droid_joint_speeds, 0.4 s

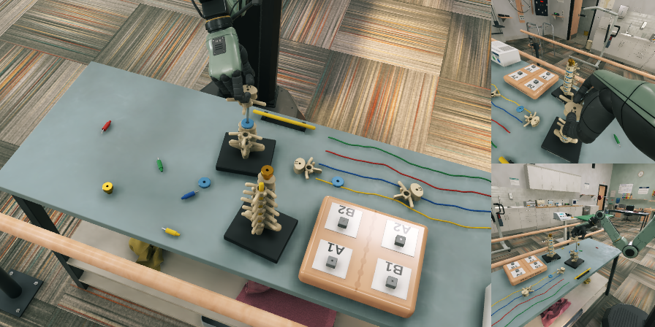R joints -2 17 119 19 -93 18, 628 132 251, 3 42 -91, 100 1 3, 14, tips 23 33 129, 23 78 131, 8 54 76, -14 52 67. Torso joints 675. Base. Camera 1452 271 1097, -58 -10 -81, -18 98 1

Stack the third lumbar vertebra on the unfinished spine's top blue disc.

[-0.01, -0.17, -0.16, -0.02, 0.31, -0.08, 1.00, 0.000, 0.000, 0.000, 0.000, 0.000, 0.000, 0.000, 0.000, 0.000, 0.000, 0.000, 0.000, 0.000, 0.000, 0.000, 0.000]
